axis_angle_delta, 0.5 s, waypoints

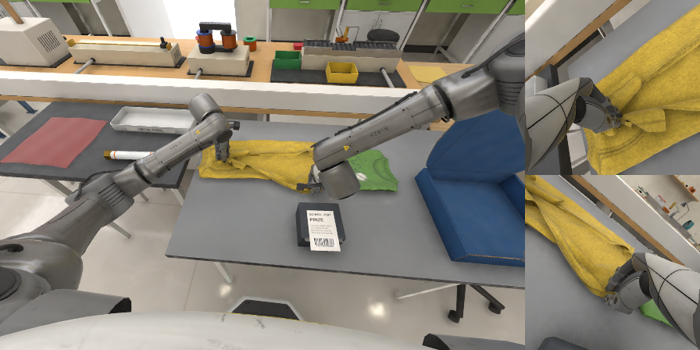R 538 -128 15, 0 0 -100, 100 1 0, 5, tips 17 42 133, 24 62 134, 6 65 134, -11 64 131. L 643 204 29, -35 -3 -94, -93 -8 35, 0, tips 17 -43 136, 26 -55 136, 4 -51 134, -11 -51 131. Base. Head 6 53. Camera 129 8 618, 60 6 -80, 10 -100 0

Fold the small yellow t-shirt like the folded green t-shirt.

right position: 0.2 0.0 -0.2; rotation: -0.20 0.98 0.08 0.3; gripper: 0.0; thumb: 0.5 3.5 -1.9; index: -0.2 -1.9 -0.8; middle: -0.1 -1.0 -0.4; ring: 0.0 -0.3 0.0
left position: 0.1 0.0 0.0; rotation: 0.36 0.93 -0.08 0.1; thumb: 0.6 -4.6 -2.5; index: -0.8 2.6 -1.3; middle: 0.1 0.9 -0.5; ring: 0.0 -0.1 0.0
base: 0.0 0.0 0.0
head: 0.0 -0.1
